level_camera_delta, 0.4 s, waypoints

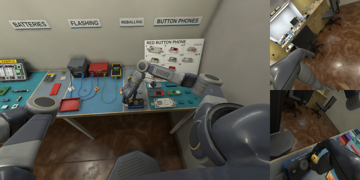R -27 547 342, 0 100 -3, -77 -2 -64, 25, tips 14 26 124, 24 64 126, 7 66 125, -10 43 56, -22 42 51. L -466 340 -149, -2 100 1, 35 -1 94, 96, tips 15 12 123, 21 -106 124, 4 -106 125, -13 -107 122, -28 -104 102. Base. Head -19 52. Camera 592, 0 79 62, 100 0 0

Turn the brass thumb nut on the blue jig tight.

R490500511502500500503t500500500i500504500m500502501r500498508l501497506 L500500500500500500500 B500500500 E501500
